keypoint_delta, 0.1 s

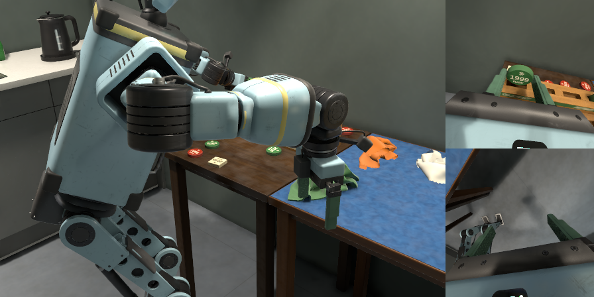R 167 485 763, 0 100 0, 27 0 -96, 110. L 81 522 1740, 64 42 65, 71 0 -70, 53. Base. Camera 1442, -2 42 91, 100 4 0

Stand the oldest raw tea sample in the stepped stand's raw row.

R500500500 L501503499492500509508500493 B500500500
